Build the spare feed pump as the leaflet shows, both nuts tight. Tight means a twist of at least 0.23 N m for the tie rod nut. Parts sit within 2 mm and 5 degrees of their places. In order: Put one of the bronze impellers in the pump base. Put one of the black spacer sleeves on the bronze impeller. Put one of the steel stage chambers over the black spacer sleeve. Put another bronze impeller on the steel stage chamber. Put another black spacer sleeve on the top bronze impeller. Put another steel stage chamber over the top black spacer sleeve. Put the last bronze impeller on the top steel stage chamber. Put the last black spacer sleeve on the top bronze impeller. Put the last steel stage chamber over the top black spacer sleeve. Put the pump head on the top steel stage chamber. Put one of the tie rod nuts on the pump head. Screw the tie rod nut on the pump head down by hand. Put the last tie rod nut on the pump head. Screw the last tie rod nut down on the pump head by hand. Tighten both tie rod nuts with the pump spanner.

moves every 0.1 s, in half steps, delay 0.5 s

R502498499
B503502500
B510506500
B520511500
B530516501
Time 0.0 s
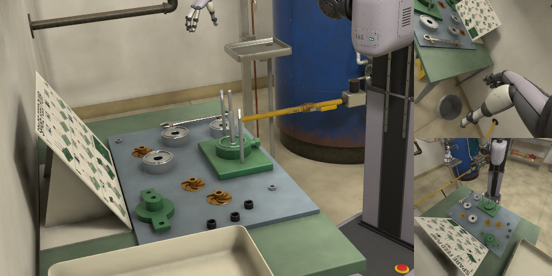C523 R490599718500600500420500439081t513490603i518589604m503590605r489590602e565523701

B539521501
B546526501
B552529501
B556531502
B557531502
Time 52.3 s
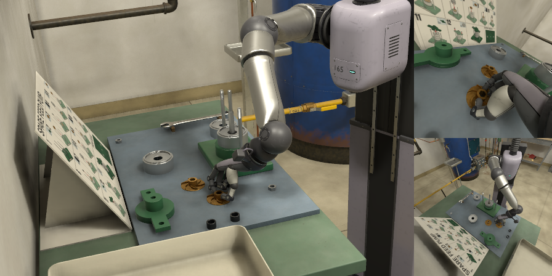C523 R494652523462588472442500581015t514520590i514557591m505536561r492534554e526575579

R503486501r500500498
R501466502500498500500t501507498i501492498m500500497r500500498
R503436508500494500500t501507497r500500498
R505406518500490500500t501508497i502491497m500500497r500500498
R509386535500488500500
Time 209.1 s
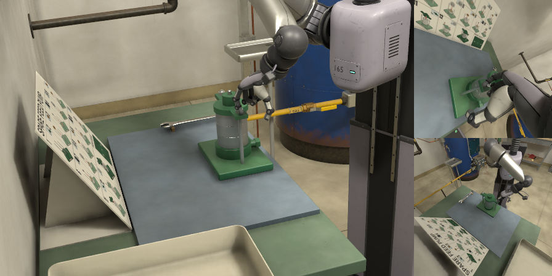C523 R517612546500600500423500564040t513501600i514571601m505537562r492534555e524541600

Ri498500500
Ri498498500
Ri499497500
hold
hold
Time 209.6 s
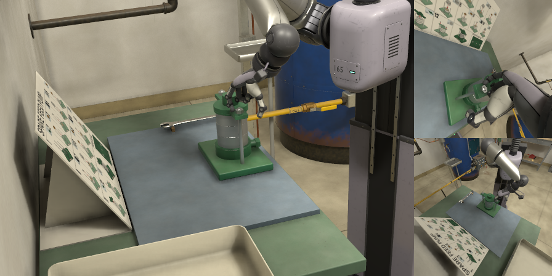C523 R513612552500600500423500564044t513502600i515580601m505537562r492534555e522540605

hold
hold
hold
R498500504500484500500t500505494i500491491
R496500508500468500500t501511490i501488491
R492500510500456500500t501511491i501489492
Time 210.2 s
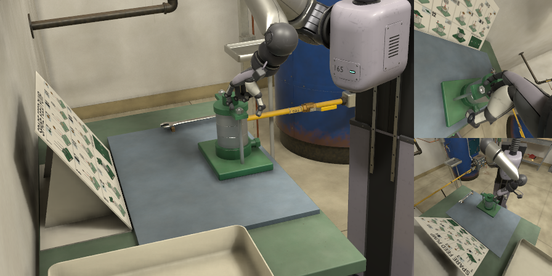C523 R513612552500600500423500564043t513501600i513578600m505537562r492534555e522540605

R491502511500450500500t500509495i501491498
R492502510500450500500t501511499i501490500
R491504508500448500500t500503499i500498499
R491502508500448500500t500510497i501492496m500500498r500500498
R491504508500444500500t500502500i500497500m500500501r500500501
R493502507500422500500t500501500i500496500m500500501r500500501
R496500505500396500500t501507498i502489497m500500499r500500499
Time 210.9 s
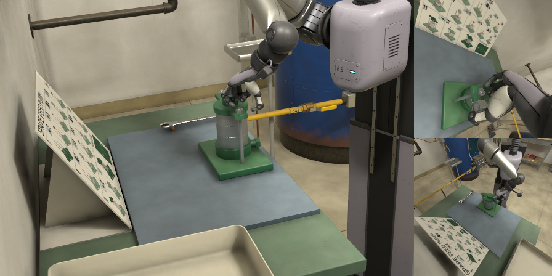C523 R511613554500600500409500541021t514516591i514561592m505537562r492534555e520538611

R498498501500374500500t501501500i500500501m500500501r499500500
R502498499498366501500t501507498i501494498m500500499r500500499
R502498499498362501500t500497502i499506503m500500501r500500501
R503498498498362501500
R503498498498366501500
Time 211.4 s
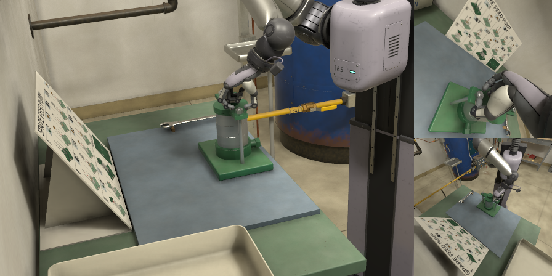C523 R509614555500600500400500494010t514522590i515553590m505537562r492534555e515538624

R502498496498374501500
R499500496497402502500
R499504496497438502500
R501510497
R502510499
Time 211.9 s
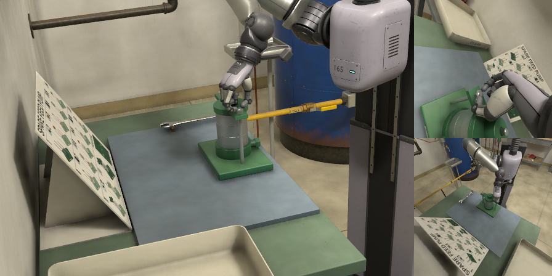C523 R510614555501600501438501421010t514523590i515555592m505537562r492534555e509547646

hold
R502504499500500500500
hold
hold
hold
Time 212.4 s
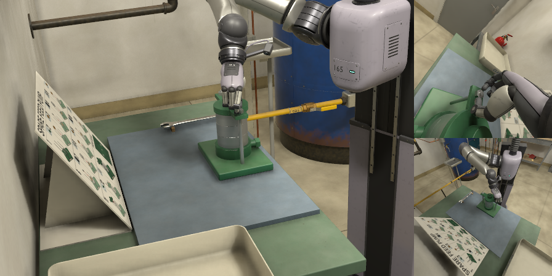C523 R509615555500600500487500401011t514522591i515556592m505537562r492534555e506554650

hold
Rt500505500i500495500
hold
Ri500495500
Rt500499499i500499499
Rt501505496i501493496m500500499r500500499
Rt502512493i503488493m500500497r500500497
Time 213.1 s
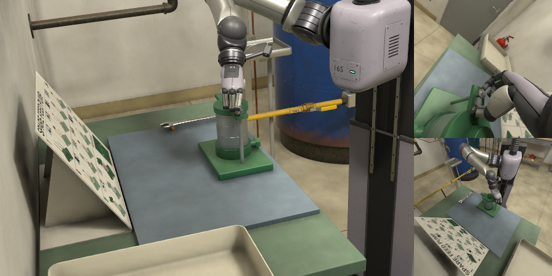C523 R509615555500600499487500401010t514523591i515555592m505537562r492534555e506554650

R503500501500508500500t502516492i503485491
R503498501500538500500m500500497
R506498501500572500500t502516492i501484491m500500497r500500498e513464477
R504500502501596502500r500500498
R504500502498608501500m500500497r500500498
R503500501498612501500r500500498
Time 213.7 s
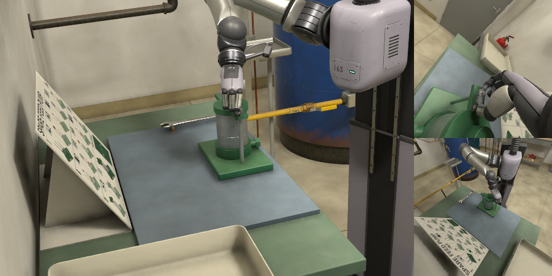C523 R509616555500600499486500401005t515526590i517551591m505537560r492534553e506554650

R503500501498614501500
R503500501499614503500m500500498r500501498
R503500501499616503500
R503500501499616503500
R504498499501614502500m500501499r500501498
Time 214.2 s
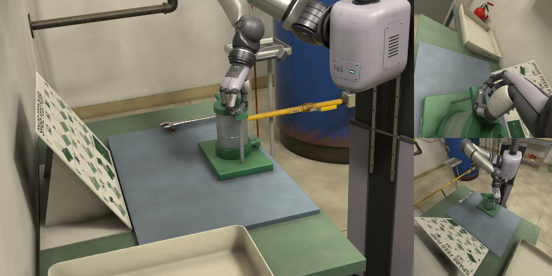C523 R509615555501600500427500431005t514526590i516551591m506537556r492534550e509546642

R503498498500614500500
R503498498500614500500
R503498498500614500500
R503498498500610500500
R502498499500596500500
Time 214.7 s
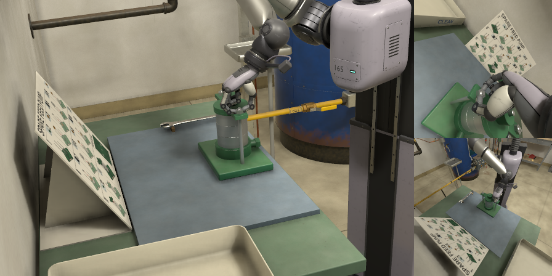C523 R510616556500600500400500496005t515526590i516551591m506537554r492535548e516538622

R502498499500580500500
R502498499500570500500
R501498497500564500500
R501498497499562498500
R501498497499562498500
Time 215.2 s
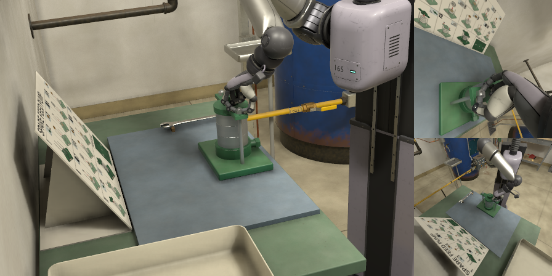C523 R510615556499600500425499566005t514526590i516551591m506538553r491536547e520540607

R499498498499562498500
R499498498500562500500
R499498498500562500500t504517491m500500499r500501500
R500498500498558501500
R500498500498540501500
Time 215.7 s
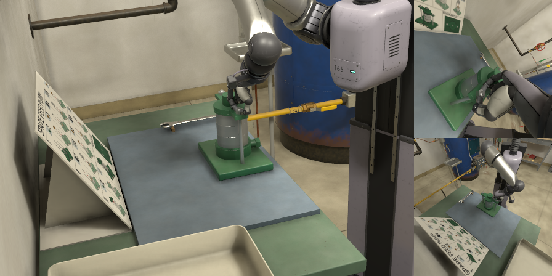C523 R510616555500600501462499592005t514526591i516551592m506538553r491536547e520544602

hold
hold
R498498501499504498500
hold
hold
